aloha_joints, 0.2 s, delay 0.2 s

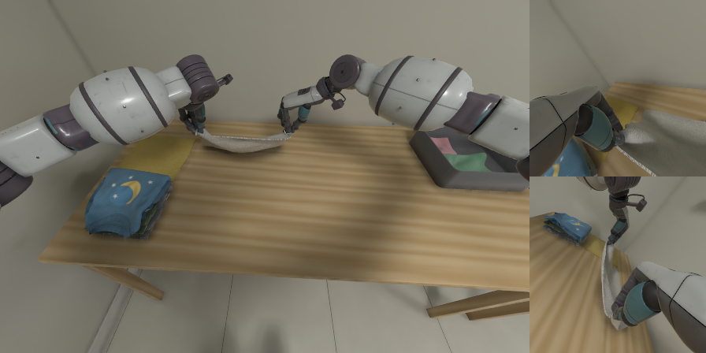R joints 106 43 -82 88 102 -49 -33, 820 -91 968, 10 10 -99, 35 93 13, 0, tips 17 49 153, 26 59 153, 6 68 155. L joints 99 42 -74 100 38 -103 101, 820 242 970, 8 1 -100, -62 -78 -6, 0, tips 22 -46 153, 25 -66 155, 6 -61 155. Torso joints 442. Base. Head 0 49. Camera 213 0 1394, 66 0 -75, 0 -100 0
[1.736, 0.734, -1.286, 1.748, 0.658, -1.801, 1.760, 0.00, 0.022, -0.046, 0.153, 0.025, -0.066, 0.155, 0.006, -0.061, 0.155, 1.847, 0.755, -1.431, 1.544, 1.772, -0.862, -0.579, 0.00, 0.017, 0.049, 0.153, 0.026, 0.059, 0.153, 0.006, 0.068, 0.155, 0.442, 0.000, 0.000, 0.000, -0.001, 0.851]

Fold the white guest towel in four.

[1.752, 0.753, -1.269, 1.804, 0.663, -1.794, 1.713, 0.00, 0.025, -0.076, 0.141, 0.029, -0.046, 0.146, 0.007, -0.052, 0.149, 1.873, 0.777, -1.414, 1.583, 1.755, -0.879, -0.535, 0.00, 0.025, 0.079, 0.141, 0.029, 0.044, 0.147, 0.007, 0.056, 0.150, 0.442, 0.000, 0.000, 0.000, -0.002, 0.851]
